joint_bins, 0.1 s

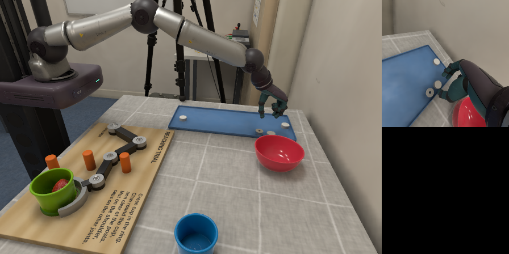R joints -5 74 -4 36 22 37 -30, 825 103 94, -1 0 -100, 93 37 -1, 37, tips 15 21 124, 23 73 126, 6 73 125, -10 40 66, -22 39 59. Torso joints 644. Base. Camera 663 -700 498, -14 84 -52, 98 17 1

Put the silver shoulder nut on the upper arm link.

128 131 128 126 128 127 128 100 128 128 128 128 128 128 128 128 128 128 128 128 128 128 128 128 128 128 128
